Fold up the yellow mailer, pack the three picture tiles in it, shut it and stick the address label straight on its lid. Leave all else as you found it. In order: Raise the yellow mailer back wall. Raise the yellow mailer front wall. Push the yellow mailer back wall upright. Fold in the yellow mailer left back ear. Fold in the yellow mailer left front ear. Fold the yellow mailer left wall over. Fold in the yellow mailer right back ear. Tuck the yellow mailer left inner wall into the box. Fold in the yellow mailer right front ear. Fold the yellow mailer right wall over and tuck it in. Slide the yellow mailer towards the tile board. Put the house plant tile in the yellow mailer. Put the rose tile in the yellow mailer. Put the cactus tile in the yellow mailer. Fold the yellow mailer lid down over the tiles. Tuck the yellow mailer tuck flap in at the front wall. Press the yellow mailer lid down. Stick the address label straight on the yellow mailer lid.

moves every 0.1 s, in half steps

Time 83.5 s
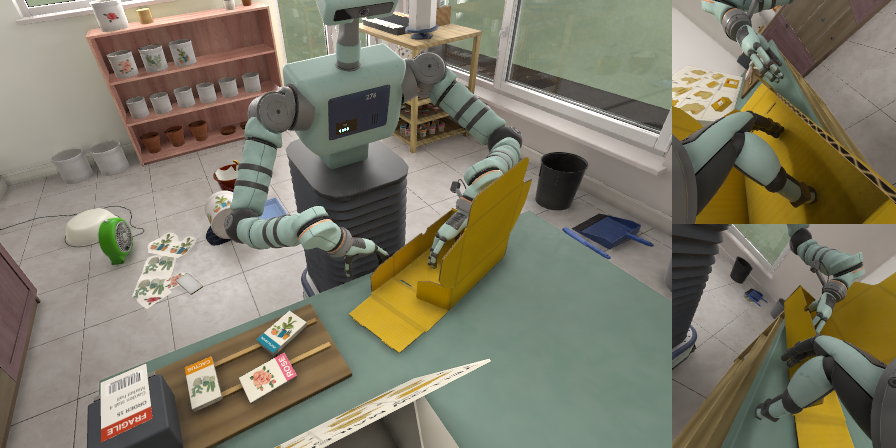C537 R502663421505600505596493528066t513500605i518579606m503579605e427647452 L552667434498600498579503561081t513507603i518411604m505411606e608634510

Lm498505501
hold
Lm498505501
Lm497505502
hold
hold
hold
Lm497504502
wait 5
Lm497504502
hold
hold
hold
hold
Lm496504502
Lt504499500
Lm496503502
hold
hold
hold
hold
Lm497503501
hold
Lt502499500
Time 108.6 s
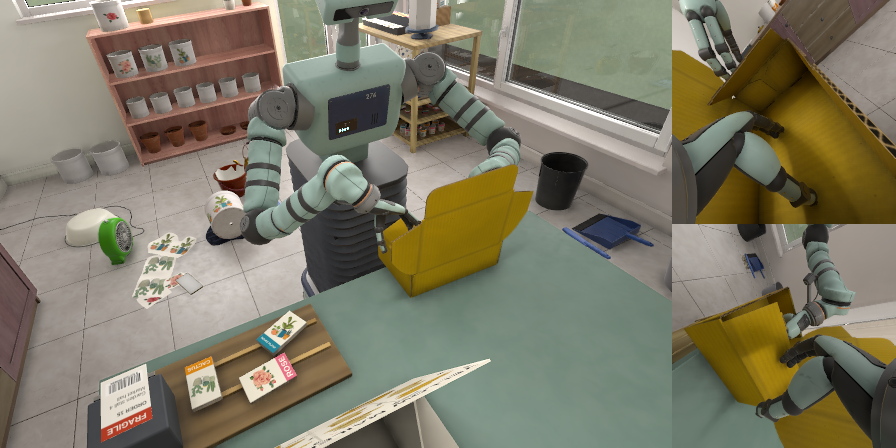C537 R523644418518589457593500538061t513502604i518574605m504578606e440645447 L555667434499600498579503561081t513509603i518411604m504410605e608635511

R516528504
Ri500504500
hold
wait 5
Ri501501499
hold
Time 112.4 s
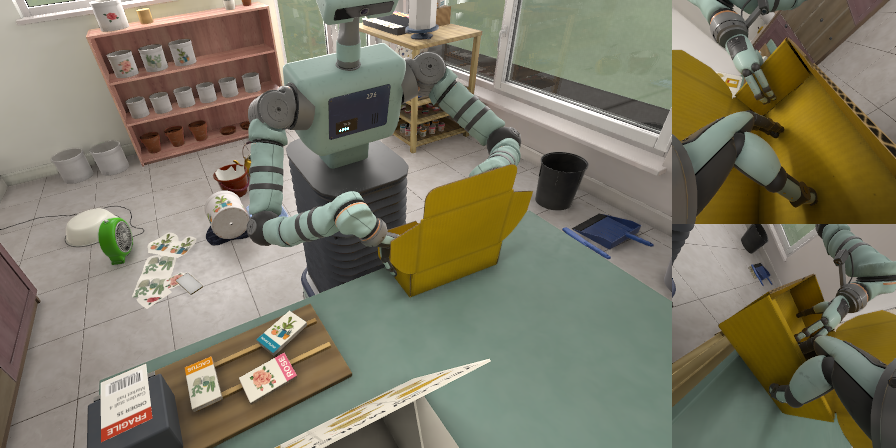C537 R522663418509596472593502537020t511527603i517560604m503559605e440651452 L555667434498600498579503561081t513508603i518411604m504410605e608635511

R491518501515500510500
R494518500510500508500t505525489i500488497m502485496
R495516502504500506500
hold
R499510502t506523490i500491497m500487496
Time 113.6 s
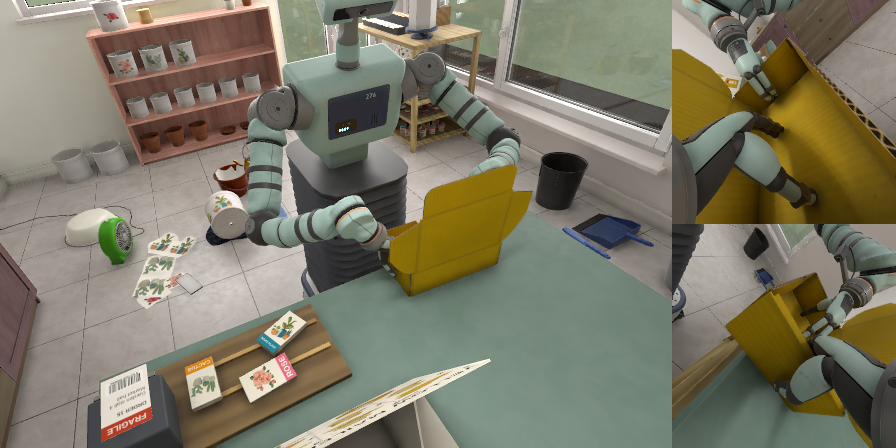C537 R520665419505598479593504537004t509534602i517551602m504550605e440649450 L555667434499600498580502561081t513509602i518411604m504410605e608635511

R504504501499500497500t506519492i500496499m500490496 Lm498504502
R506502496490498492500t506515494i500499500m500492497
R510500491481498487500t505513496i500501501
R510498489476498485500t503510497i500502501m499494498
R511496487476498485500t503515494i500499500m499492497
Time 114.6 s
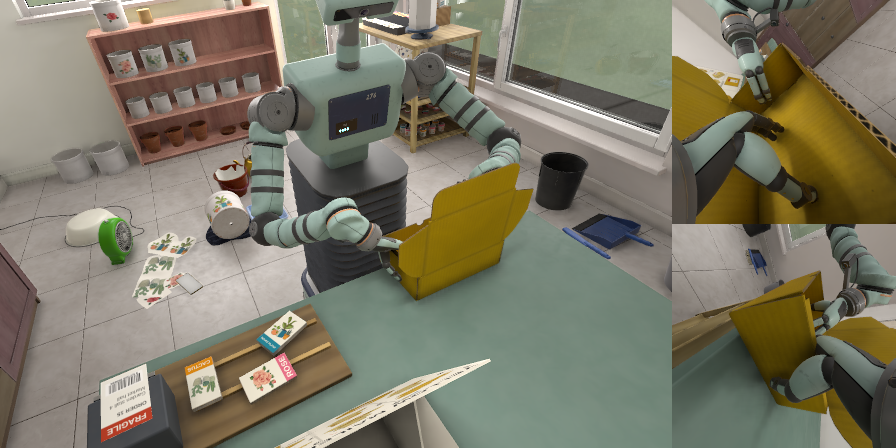C537 R523664414522587456592497540004t514533603i518550603m504550606e440656459 L555667433499600497579503562081t515507602i518411604m498411605e608635511

Ri499493497 Lt499499501m506502502
Lm507502502
Lt498499500m507502501
Lt498499500
R503494499 Lm505503501
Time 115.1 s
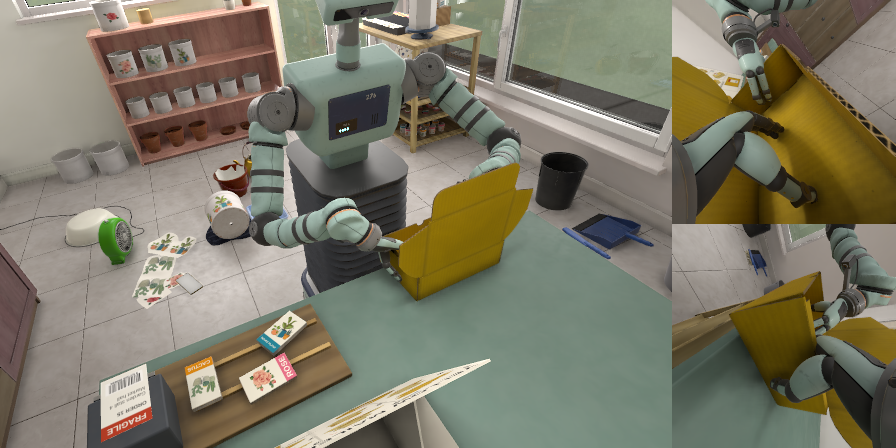C537 R523664414522587456592497540004t513533603i517550603m501550606e440656459 L555667433498600498579503562081t514507603i518411604m502410606e608635511

R502498501495502496500t500525488m503485492
R502502501493502495500 Lm504504501
R502506501492500497500 Lm503504501
R503510499492500497500t500525487i500494498m504484491
R503514499493500495500 Lm501505501
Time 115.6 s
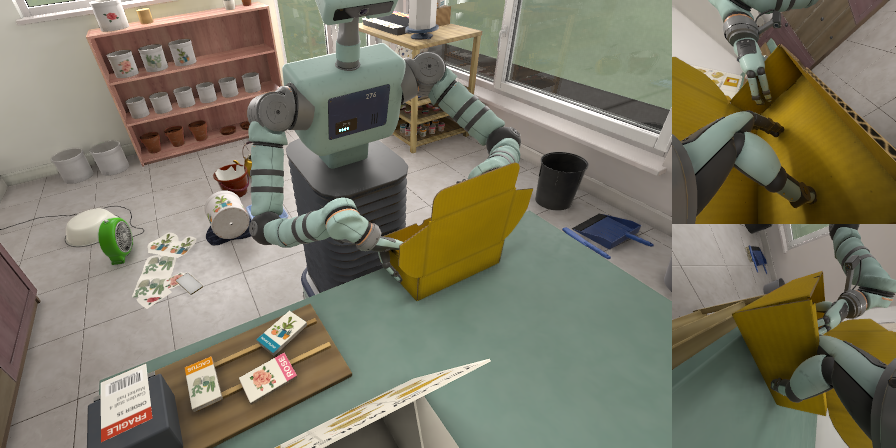C537 R523665414523585453592497539004t512533603i517549603m501550606e439657461 L555667434499600498579502561081t513507603i518411604m506409605e608635511

R503516499491500495500t499517493i500496499m503489495
R502520501487500495500t500504499i500499500m500497499
R502522501486498493500t500499500i500501500m498501500 Lm500505502
R501522498486498493500t501499500i500502500m498502500 Lm500506502
R499522497486498493500t501500499i500503500m498503500 Lm499506502
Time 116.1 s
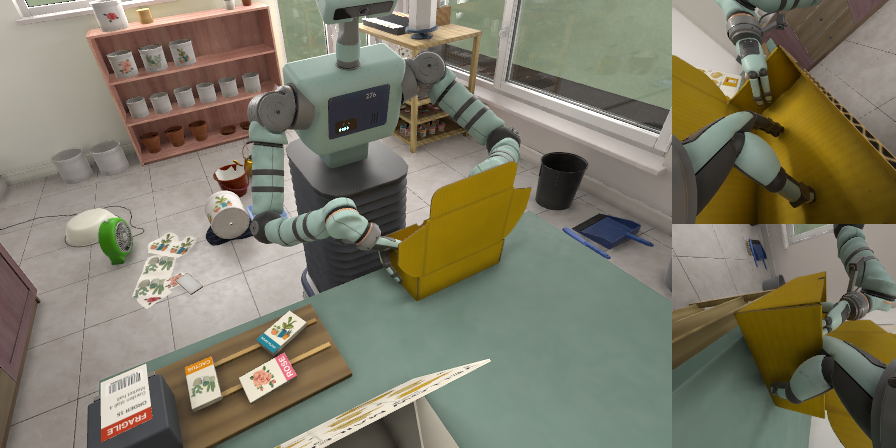C537 R524665415524582448592497539009t511529604i517550603m501550606e439659464 L555667434499600499579502561081t512506603i518411604m505409605e607635510

Rt501500499i500503500m498503500 L500516500m499507502
Ri500501500 Lt501500500
R496522494i500499500m499502500 Lm499508502
Rt502503499i500497500m500501500 Lt502500500
Ri500496500 Lm499508503
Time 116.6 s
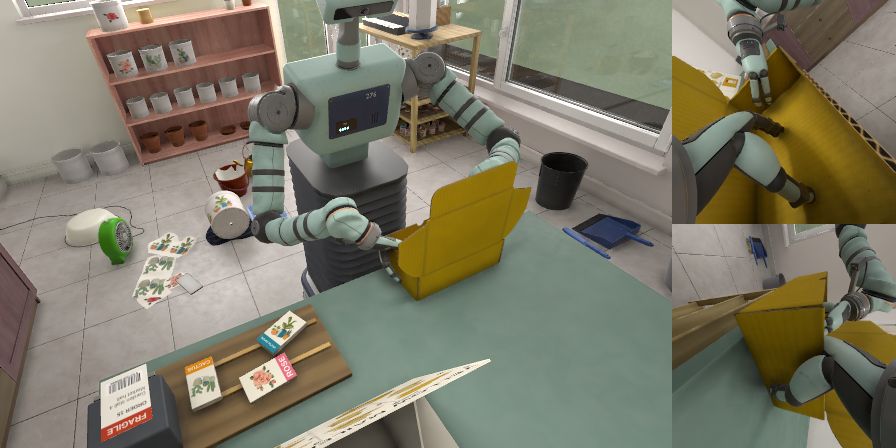C537 R524665415524582448592497539013t511527603i517550603m499554606e439659464 L555667434499600499579502561081t512506603i518411604m505409605e607635510

Ri500496500 Lm498509503
Rt502504499
Lt503500500
R496520494t502503500i500501500m500501500 Lm498510502
R496510494t502496500i500507501m501507499
R496498494t503494501i500509502m502506500 L501512498t502494503i500505501m499509501
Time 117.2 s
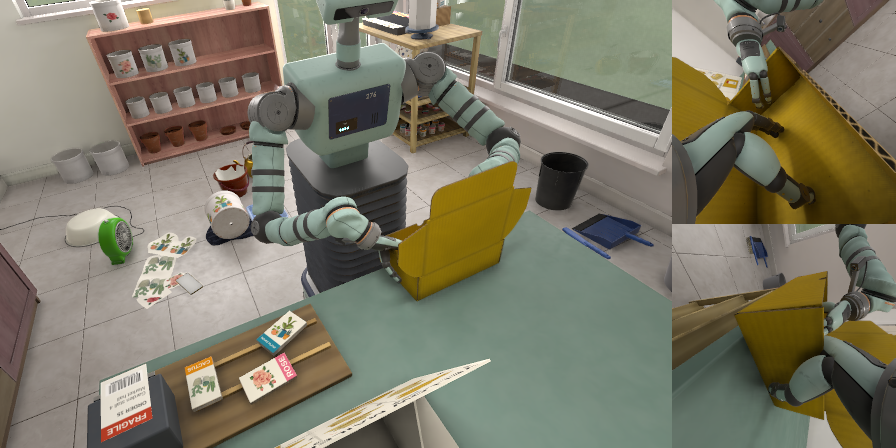C537 R524665415524581447592498539013t512527604i517549603m500556606e439659464 L555667434498600498580502560081t512507602i518411604m504409605e607635510

R497486497t502492501i500508502m503504500 L503488499t501492503i500507501m499510500
R497478497t500495501i500505501 L503454499500500496500t501493502i500507501m499512500
R497478501e500500504 L499420497488500493500t500496500i500505500m500504500
Rt499499500i500502500m501500499 L502408501478502490500t500498500i500502500
L509418503475506487500t500485500i499510501m500505500
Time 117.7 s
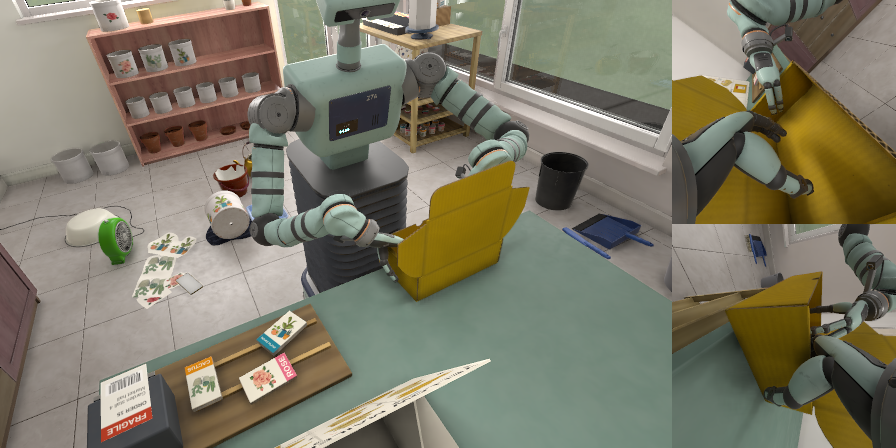C537 R523662414527579445592497540026t513520605i517558605m503559606e438659464 L556656433502600492580503560067t513500605i518420605m503419605e612628509

L522432504475508487500t500498500i500501500m500501500
L545460510475512487500t500490500i500507500m500504500
L566488522476516485500t499508499i500496499m500499500
L575500528478518483500e528514564
L573506527478520483500m500499500
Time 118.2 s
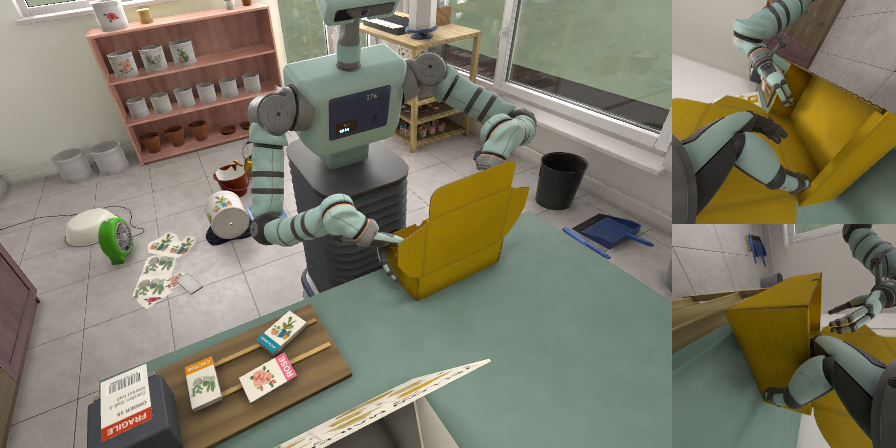C537 R523661414527579445592496540027t513520605i517559605m503559605e439659464 L568644435514594468587504549059t513494605i518424606m503422606e619625520

L548530515476514485500t500504500
L517556500475504487500t500497500i500503500m500502500
L503568492476500489500t501490500i500509500m500508500
R499500497t500503500i500499500m500498500 L500566494478500490500t500488500i500513500m500512500
R506504489500494500500t500504500i500496500m500496500 L499554497486500493500t500488500i500512500m500512500
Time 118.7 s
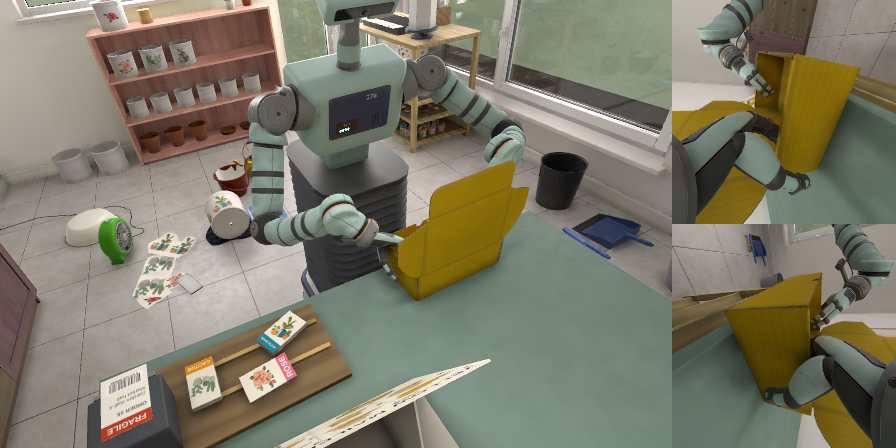C537 R523662414527579445592496540026t513520605i517559605m503559605e439659464 L577657436522580445591503541050t513492604i517430605m503428606e616638533

R513508481500486500500m500496500 L497540501t500489500i500512500m500512500
R510514485500488500500t500506499m500499500 L499530502t500490500i500512500m500513500
R502518494t499501500m500499500 L498522499t500491500i500505500m500506500
R499520502t500506498i500497499m500498499 L499524502t500497500i500505500m500506500
R498526499t501514495i500491497m500495498 L502530501t500497500
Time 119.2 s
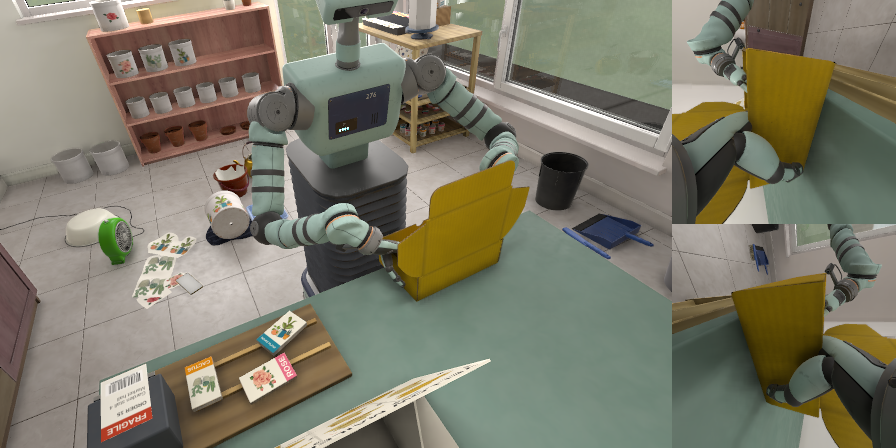C537 R526664411531579447589496546018t513525604i517555605m503556605e440657462 L576664436523579443591504541024t513479605i517443605m503442606e614642534

R499526497t502519493i500488496m500494498 L504530500t500498499m500503499
Rt503517495i500492498 Lt501488497i500508498m500505498
R501524496494498498500t503514496i500498500 Lt500499500i500501500m500501500
Rt502497501i500510503m500504502 Lt501494499i500504499m500502500
R501522496m500502502 Lt500505501i500499501
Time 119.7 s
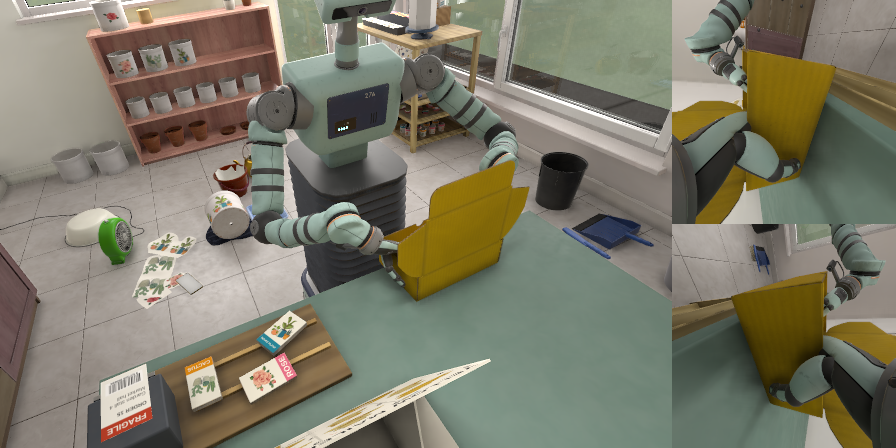C537 R525665412528581449589497545010t511527604i517548603m503550603e441657460 L576664436522581446591503542013t513473604i517448605m503447605e614641533

R501516496t502498501i500506502m500499502 L508520496i500503501m500505500
R500506496i500502501 L508510496i500503501e492518516
R500498496m500496500 L508502496i500505500m500504500
R500492494m500495500 L506496496491502497500i500507499m500503500
R494492483m500495500e500502506 L499496485t500496499i500504498m500501499
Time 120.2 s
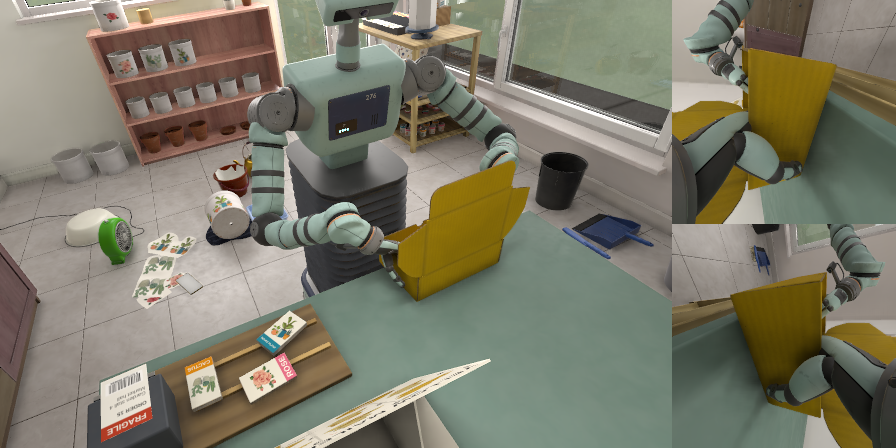C537 R526664411529581448589497546015t512524605i517555606m503549605e440657460 L576664436523581446591503542013t513477604i518451606m503451605e614642533

R485494471495500496500m500495500 L490496471t501489498i500507497m500503498
R476496461t500505499i500496499m500499499 L482498457496502499500t501483495i499510495m500504497
R471498451499502497500t501512497i500491498m501497498 L477498447496504499500t501484495i499511495m500505498
R470498444t502518494i500488496m501494496 L473498441i499512495m500506498
R469498440498502499500t502517494i500490496m501493496 L472498438498502499500
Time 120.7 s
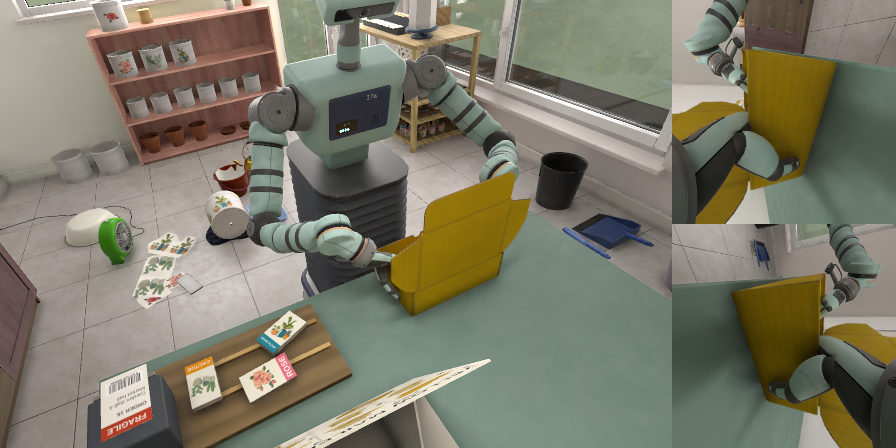C537 R521663401530579447589497545007t513529604i517549604m503548606e439654456 L573663424522579443591503540005t513471603i517454605m503453604e609642522

R469498440t501516494i500492497m500491496 L472498436498502499500t501485495i499512495
R471498440498502499500 L472498436498502499500
R471498445 L475498440498502499500
R473498447499502497500e511484483 L476498444498502499500
R476498455e514486484 L479498452498502499500
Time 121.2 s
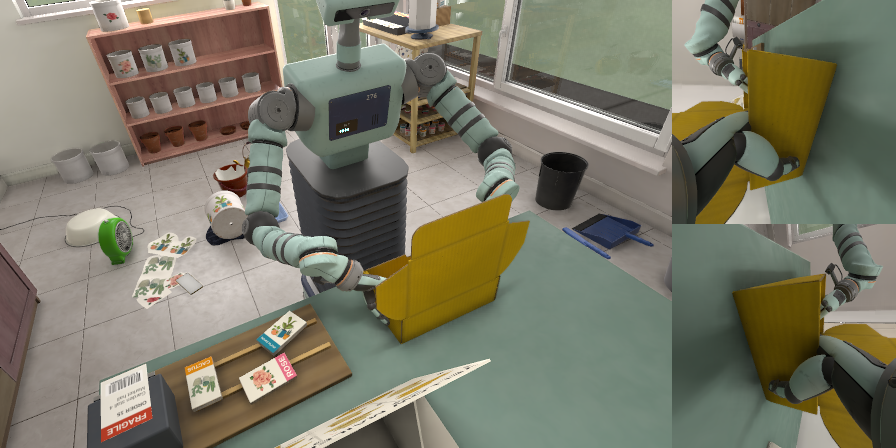C537 R512663382529579446590497543005t513530604i518547604m503547606e439648450 L565663405521579443592503538004t513471604i516454605m503454605e599639506

R481498465498502499500t501513496i499495498m501493497 L484498462t501488496i501511496m501504498
R489498479t500505499i500498500m500497499 L491498479t500495499i500504499m500502500
Rt500499500i500501500m500501500 L498498493t500501500i499500500m500499500
R499496502i500501500 Lt500501500i499499500
Rt500498499i500502499m500502499 L501498503t500502499i499498499m500498499
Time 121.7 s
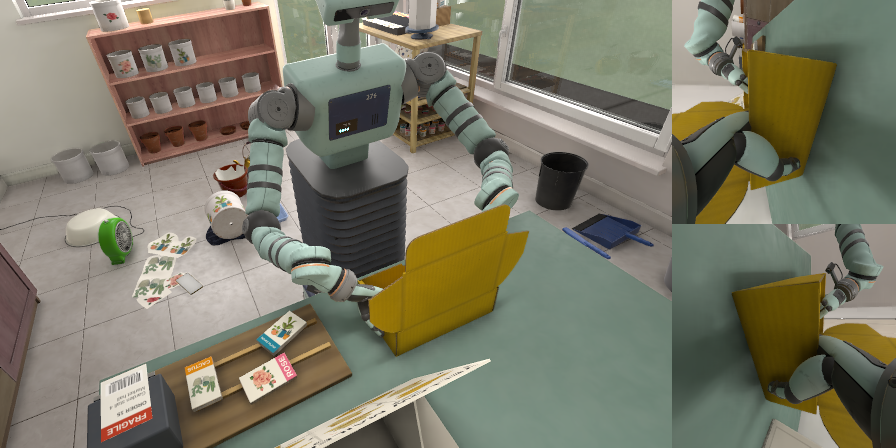C537 R510663377528579445591497542007t513528604i518548604m503548606e440646448 L562663399521579443593503538007t513472604i516453605m503453605e596637501

Rt500498500i500502500m500502500 L501498503t500502500i500498500m500498500
Rt500495500i500505500m500506499 Lt500505500i500494500m500494500
Rt500489500i500512501m500513499 Lt500511500i501487500m500488500
Rt500485500i500517501m500515499 Lt500515501i501483500m500487500
Rt500482500i500520501m500515500 Lt500518501i501481500m500485501
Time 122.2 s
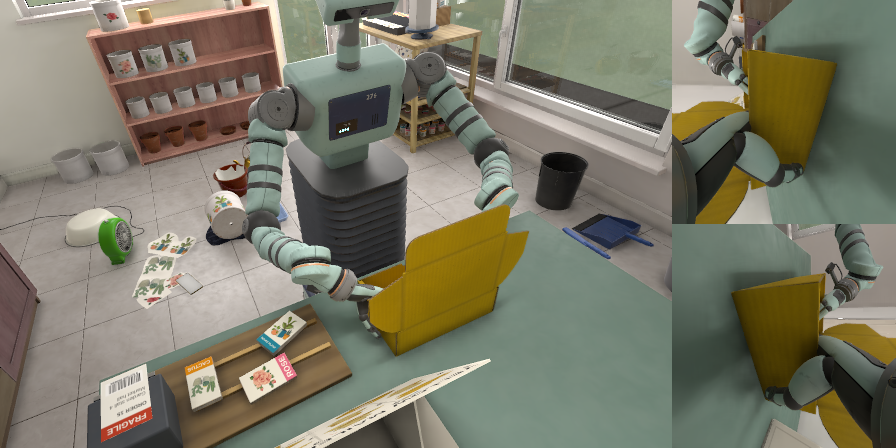C537 R510663377528579445591497542030t513518604i518560605m503561605e440646448 L562663399521579443592503538029t513483604i516440605m503441605e596637501

Rt500481500i500520500m500517500 Lt500519501i501482500m500483501
Rt500485500i500515500m500516500 Lt500515500i501485500m500482500
Ri500507500 Lt500508500
Rt500496500
R501498503
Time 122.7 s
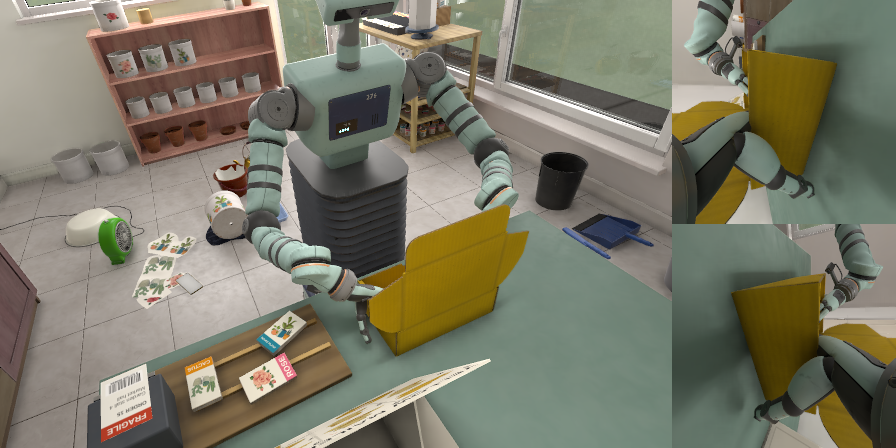C537 R510663377528579445591497542070t513498604i518581606m503581605e440646448 L562663399521579443592503538070t513502605i518419605m503420605e596637501

hold
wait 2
R499494502500500500500 L501494503
R499482502 L501482503
R501466503 L501466503
R501448503 L499448504
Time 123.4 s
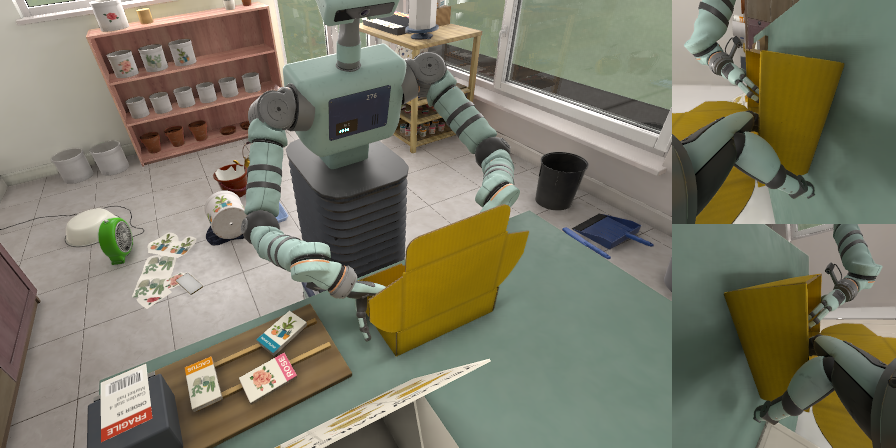C537 R510660377528579445591497542070t513498604i518580606m503581605e439645447 L562660399521579442592503538070t513502605i518419605m503419605e597635500

R499436502 L499436504
R499432504 L499430502
R500432504502500501500 L502432505i500502500m501503500
R509450527513504505500 L522444532506496507500t500494499i500504500m501505500
R521468553524510509500 L545458563513492511500t500491499i500504500m500505500
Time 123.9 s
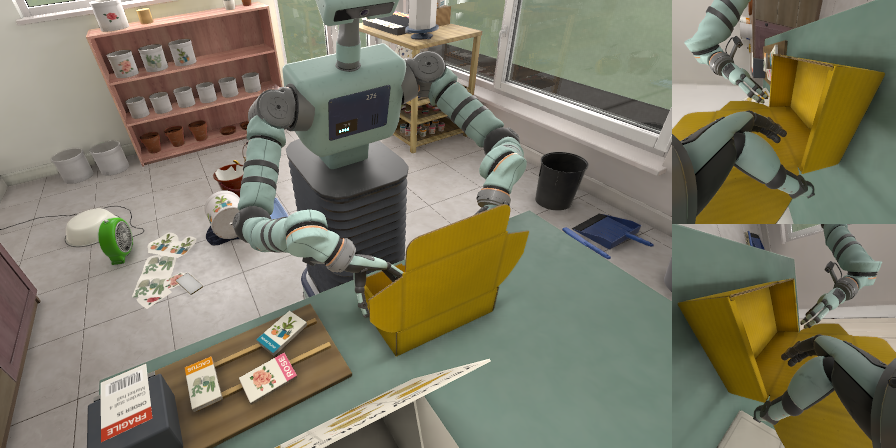C537 R510644379526582448591496541070t513498604i518580606m503581605e437638441 L564643402520580444592504539066t513501605i518421605m504422605e602628499

R528474564530512511500 L554464578517490513500t500497499i500504500m500505500e552492545
R529476566532512512500 L556466580518490515500t500497500i500504500m500505500
R525480565534514511500e514478484 L556468578519490513500t500498500i500501500m500501500
R524480562534514511500 L556468578519490513500t500491500i500504500m500502500
R526480563534512512500 L554468578519488513500t500499500i501500500m500501500
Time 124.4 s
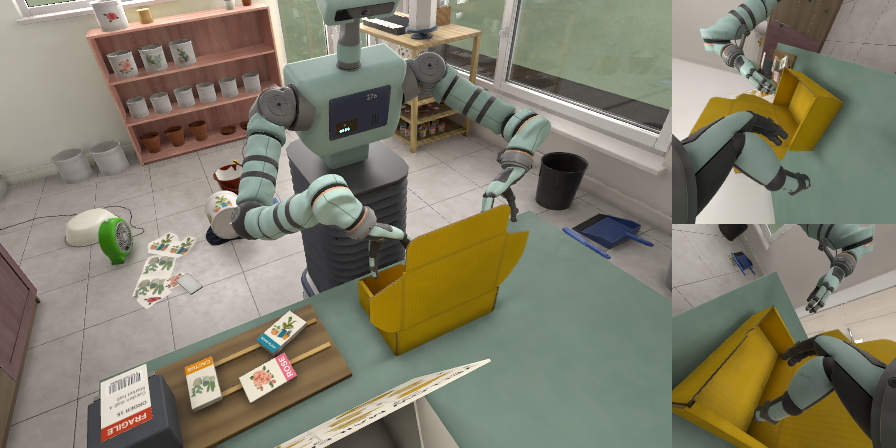C537 R517639396513595470596496529070t513498604i518580606m503581605e438631437 L578635421515589457587508548055t513494604i518426605m504427605e617623514

R525480565534512512500 L556468580519488513500i500502500
R523480564533512510500 L556468580518490515500
R523480560531512509500 L556466578518490515500
R514486537521508508500 L556466578520488514500
R503494514 L556468578520488514500
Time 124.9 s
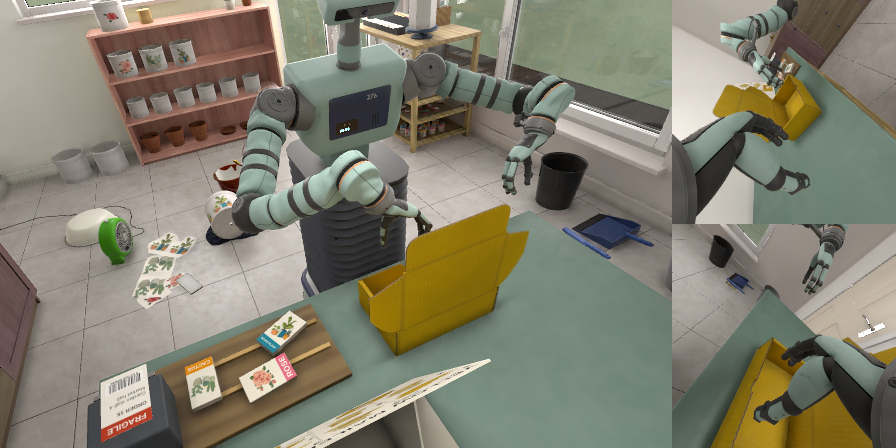C537 R523635413500600499599501517070t513498604i518580606m503581605e441624432 L594626446506597476580510559053t513493604i518428605m504428605e629613533

R499498504 L554468578519490513500
L554466580519490513500e516462568
L554466578519488513500
L553470575519490513500
L533480549512494509500
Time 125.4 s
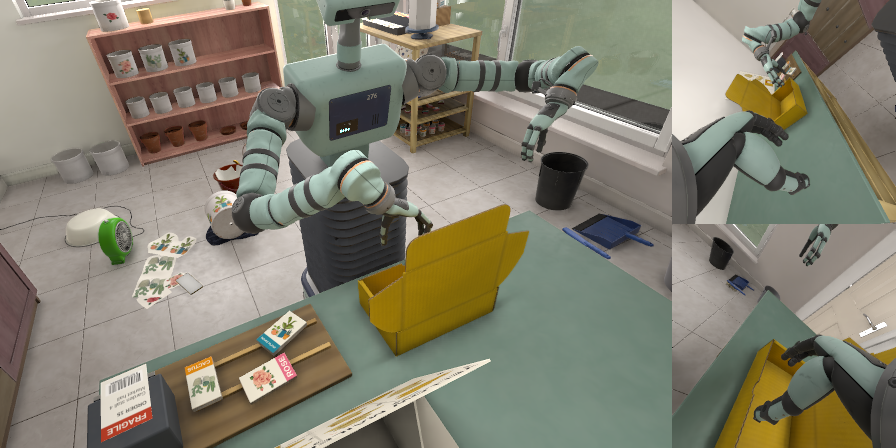C537 R523635414500600500599500517070t513498604i518580606m503581605e441624432 L609618467495600492572509569053t513493604i518428605m504428605e633601553

L510490519
hold
hold
hold
hold
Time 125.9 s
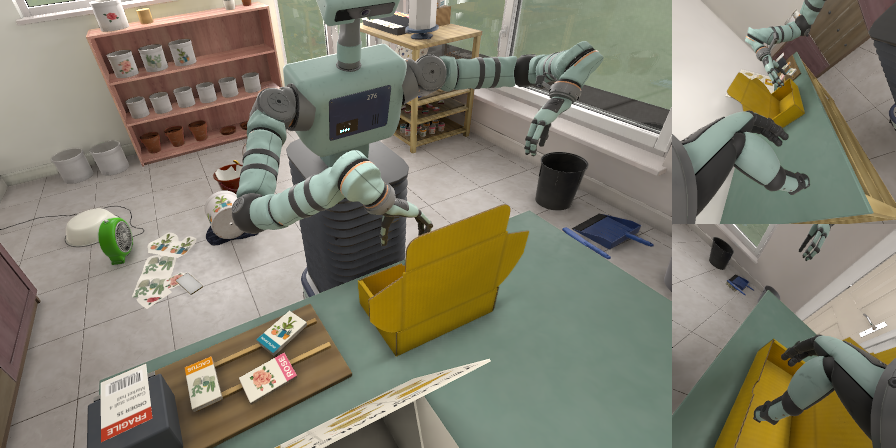C537 R523635414500600500599500517070t513498604i518580606m503581605e441624432 L611617469494600494571509570053t513493604i518428605m504428605e633599555

R497496503
R497496503 L498496506
R497496503
hold
hold
hold
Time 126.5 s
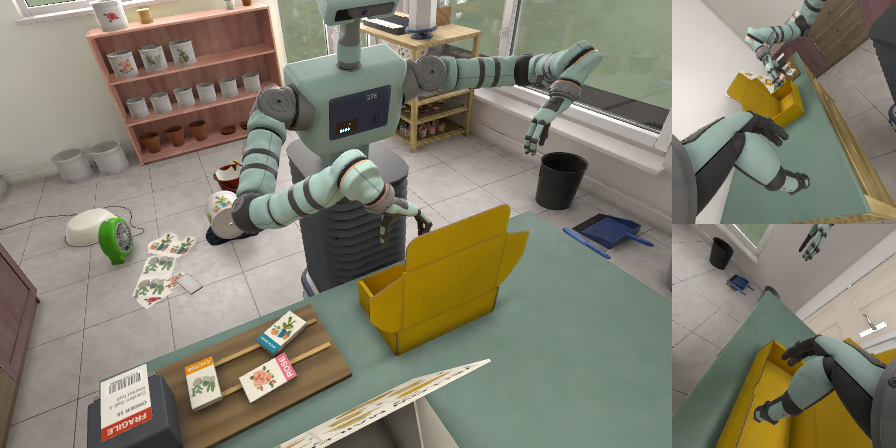C537 R523635414500600500599500517070t513498604i518580606m503581605e441624432 L611617470494600494571509570053t513493604i518428605m504428605e633599555

B502495500
B505486500
B509474500
B514463499
B517454499
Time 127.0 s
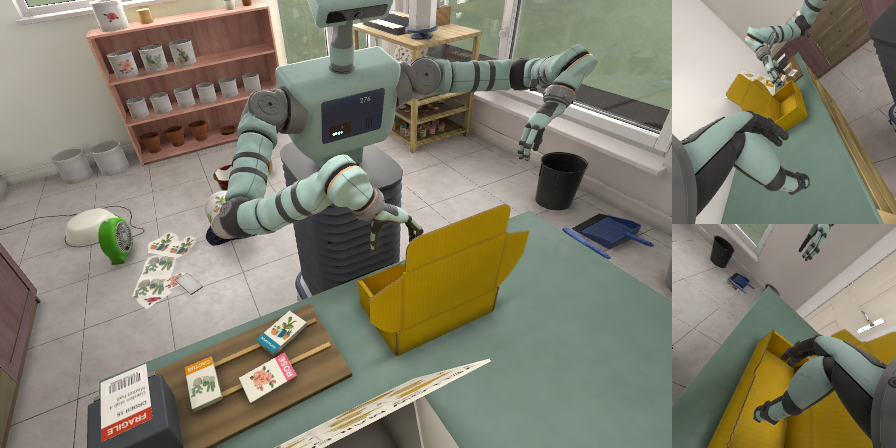C537 R515634407499600499599501517070t513498604i518580606m503581605e432624425 L603617462494600494571509569053t513493604i518428605m504428605e625599547

B519447500
B521443500
B522442499
B521443499
B519447499
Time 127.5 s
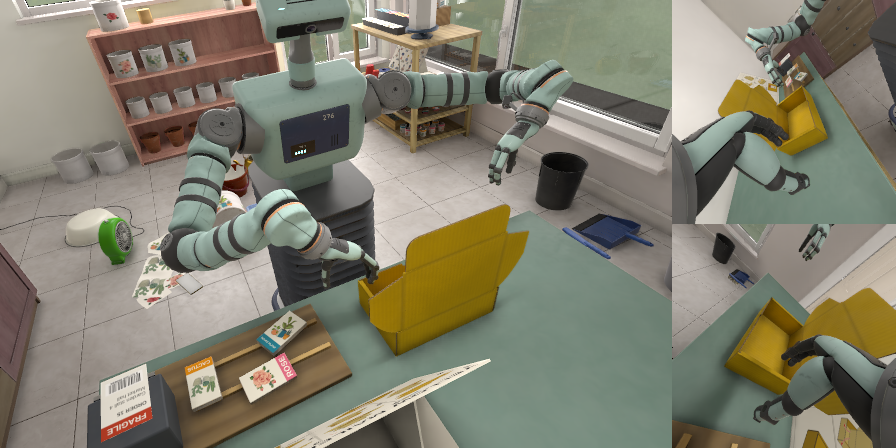C537 R491635383500600500599500516070t513498604i518580606m503581605e409624402 L578617438494600494572509569053t513493604i518428605m504428605e601599524

B517453499
B515461500
B511470500
B507482500
R506496506500500500500 B503493500
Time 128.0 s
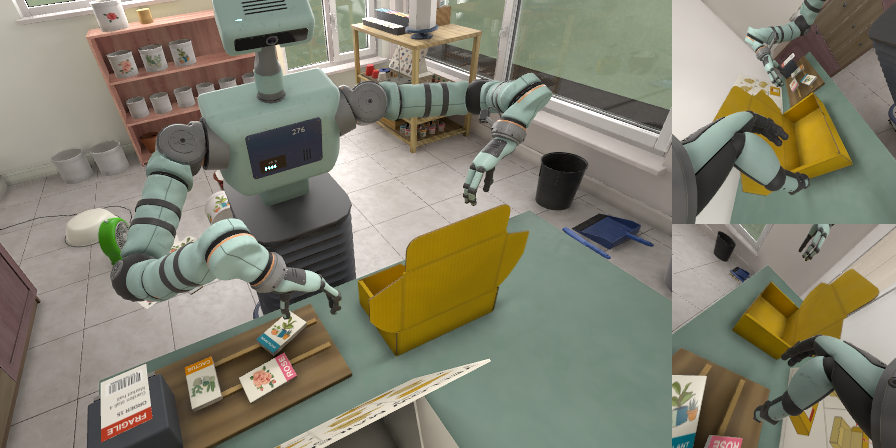C537 R476635368500600500599500516070t513498604i518580606m503581605e394624387 L563617423494600494572508569053t513493604i518428605m504428605e586599510

hold
hold
R497496501
R494498498
hold
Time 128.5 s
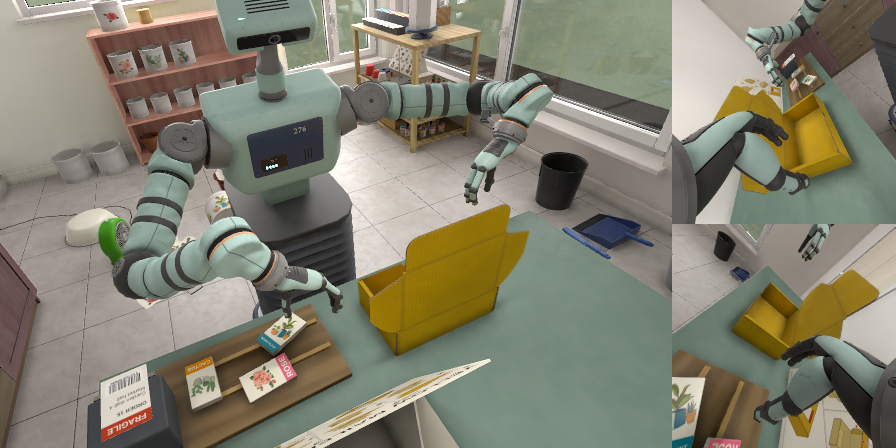C537 R476635368500600500599500516070t513498604i518580606m503581605e394624387 L564617424494600494572509569053t513493604i518428605m504428605e586599509

hold
hold
R499498504500502500500t500502500m500499500
R494502504500514500500
R487506506500528500500t500508501i499496500m500497500
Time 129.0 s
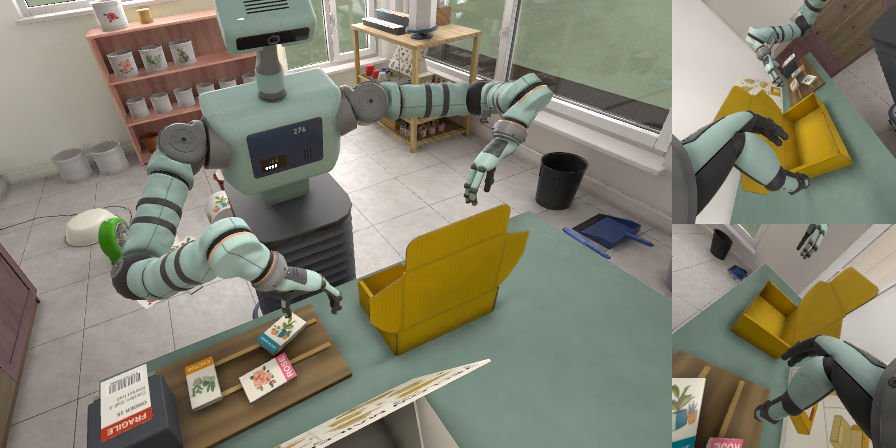C537 R476635369500600500599500514069t513499604i518580606m503581605e393624387 L564617424494600494572509569053t513493604i518428605m504428605e586599509

R485508507500534500500t500502500i500499500
R486508510500536500500t500505500i500498500
R486510510500536500500t500498500
R486510508500536500500t500498500
R486508508500536500500e486512508
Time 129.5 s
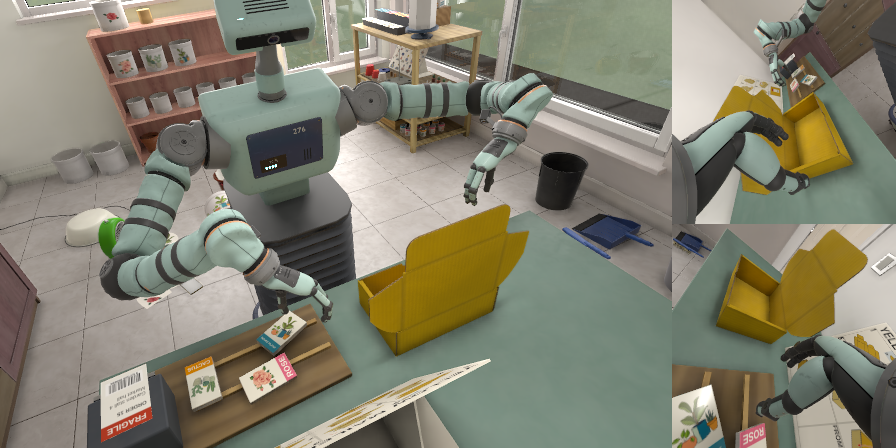C537 R473638370500600500598500481063t513503605i518578606m503578605e385626390 L564617424494600494572509569053t513493604i518428605m504428605e586599509

R486508508500534500500
R488510509500534500500
R488508509500536500500
R486508510500534500500
R483510511500532500500
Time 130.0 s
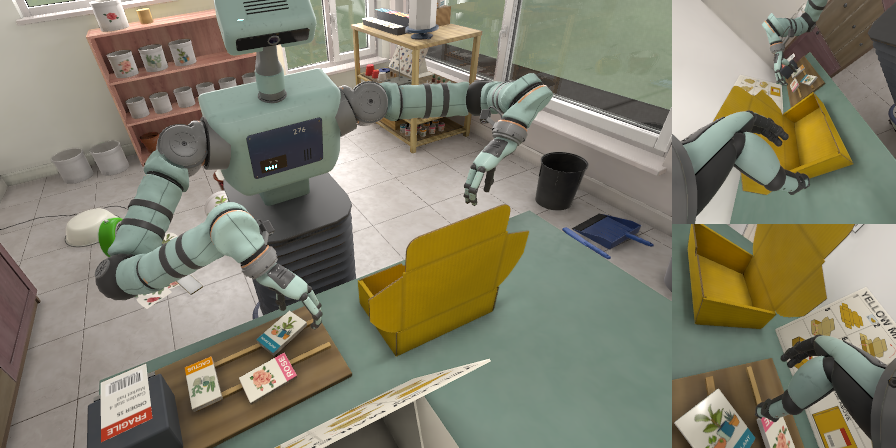C537 R469641373500600500584500446064t513501605i518578606m503578605e382627391 L564617424494600494572509569053t513493604i518428605m504428605e586599509

R475516516500526500500
R462524522500518500500
R449532528500510500500e454522532
R445534533e448524538
R464522523e467512526
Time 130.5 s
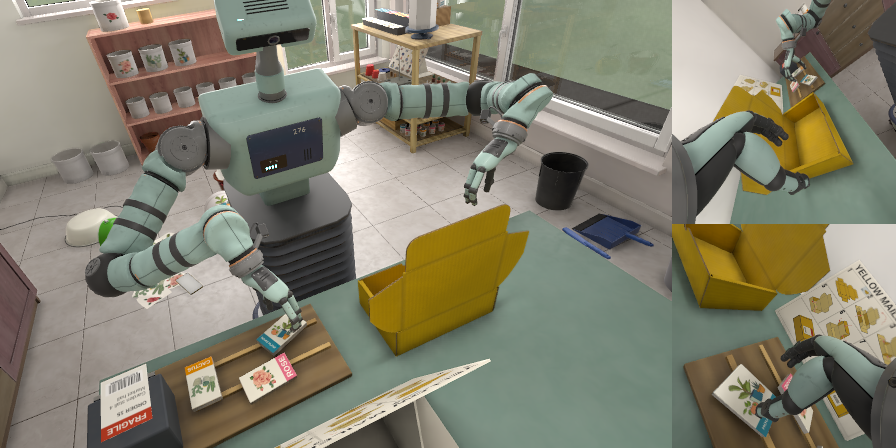C537 R460648378500600500575500434064t513501605i518578606m503578605e371631398 L564617424494600494572509569053t513493604i518428605m504428605e586599509

R486506508e491502507
Re503500499
hold
hold
hold
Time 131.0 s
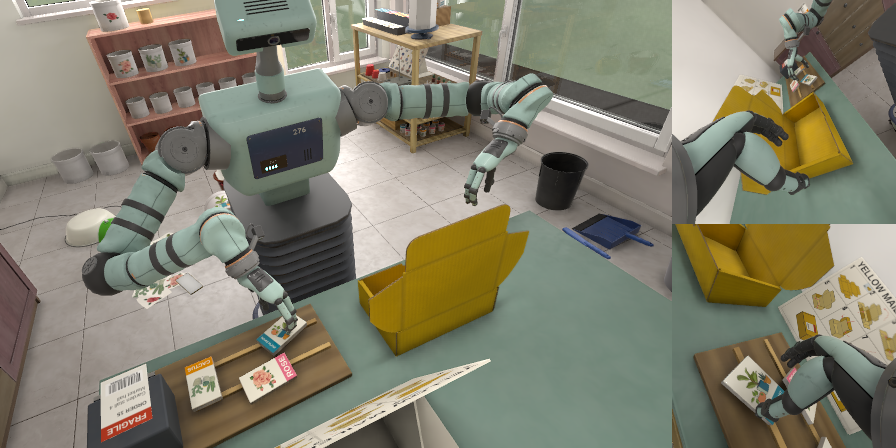C537 R457650380500600500575500434064t513501605i518578606m503578605e369631399 L564617423494600494572509569053t513493604i518428605m504428605e586599509

hold
R498498499
R498498499
hold
hold
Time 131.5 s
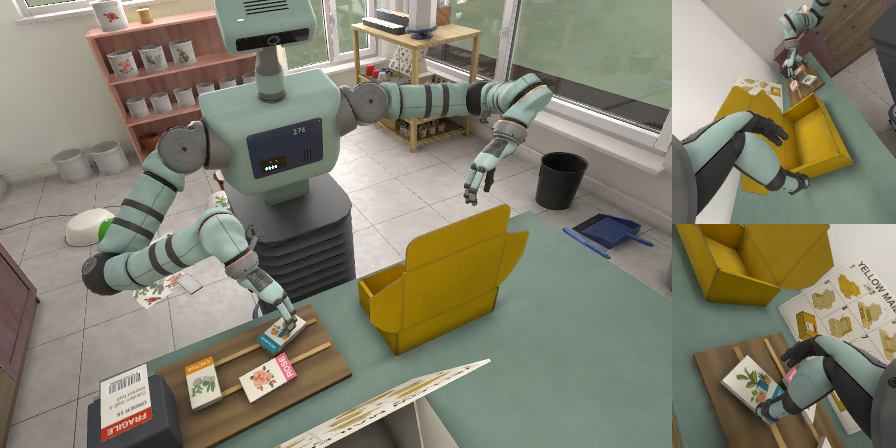C537 R457650380500600500575500434064t513501605i518578606m503578605e369631399 L564617424494600494572509569053t513493604i518428605m504428605e586599509

R497528501
R499558502
R499556504
R497540501
R497520501
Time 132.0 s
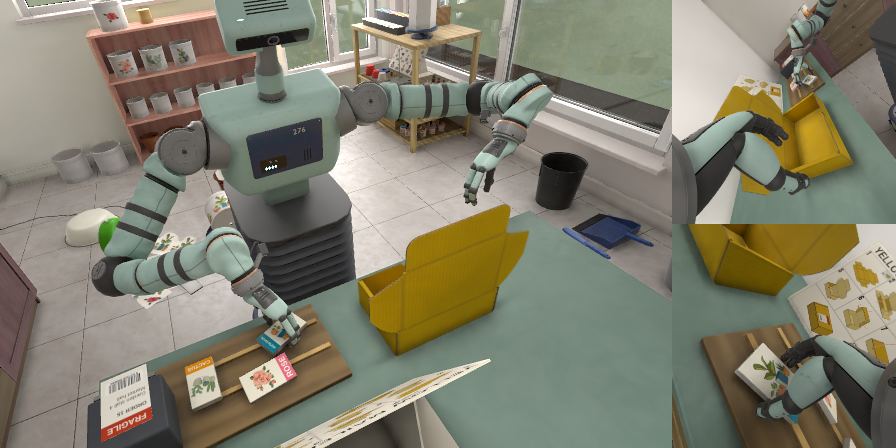C537 R457663380500600500575500434064t513501605i518578606m503578605e368638405 L564617424494600494572509569053t513493604i518428605m504428605e586599509

hold
hold
Rt500502500i500498500m500497500
Rt500504500i500496500m500495500
Rt500504500i500496500m500495500
Rt500504500i500496500m500495500
